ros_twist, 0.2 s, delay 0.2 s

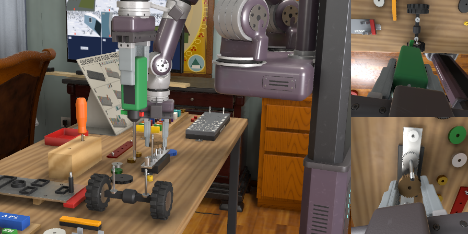R 322 114 76, 1 1 -100, 91 41 1, 39. L 197 460 314, 0 0 -100, 0 -100 0, 46. Base. Camera -306 1345 461, 41 -89 -22, -91 -42 2

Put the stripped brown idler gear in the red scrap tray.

right_twist: {linear: {x: 0.110, y: -0.056, z: 0.106}, angular: {x: 0.00, y: 0.00, z: 0.00}}
right_gripper: {position: 0.029}
left_twist: {linear: {x: -0.004, y: -0.001, z: 0.001}, angular: {x: 0.00, y: 0.00, z: 0.00}}
left_gripper: {position: 0.036}
cmd_vel: {linear: {x: 0.000, y: 0.000}, angular: {z: 0.00}}
